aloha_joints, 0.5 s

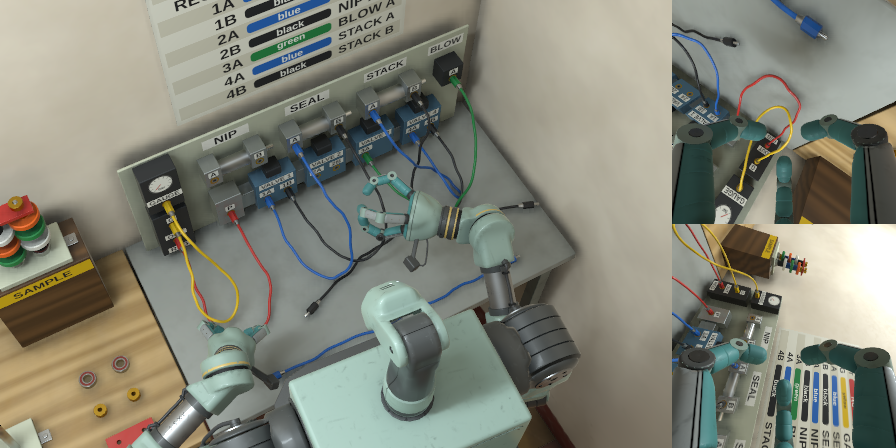R joints 5 10 13 120 106 -79 -11, 477 -136 322, 59 81 0, 22 -17 96, 41, tips 0 -29 133, 25 14 132, -25 14 132. L joints 17 42 -54 135 39 -96 69, 405 155 128, 59 -18 -79, -69 39 -61, 42, tips 0 29 133, 25 -15 133, -25 -14 133. Torso joints 510. Base. Camera -330 243 1761, 47 -19 -86, -39 -92 -1
[0.302, 0.735, -0.936, 2.355, 0.688, -1.682, 1.205, 0.30, 0.000, 0.029, 0.133, 0.025, -0.015, 0.133, -0.025, -0.014, 0.133, 0.080, 0.181, 0.234, 2.102, 1.847, -1.387, -0.191, 0.29, 0.000, -0.029, 0.133, 0.025, 0.014, 0.132, -0.025, 0.014, 0.132, 0.510, 0.000, 0.000, 0.000]

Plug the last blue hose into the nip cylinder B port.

[0.443, 0.657, -1.074, 2.215, 1.079, -1.893, 1.057, 0.30, 0.000, 0.029, 0.133, 0.025, -0.015, 0.133, -0.026, -0.015, 0.133, 0.081, 0.181, 0.234, 2.102, 1.847, -1.387, -0.192, 0.29, 0.000, -0.029, 0.133, 0.025, 0.014, 0.132, -0.025, 0.014, 0.132, 0.510, 0.000, 0.000, 0.000]
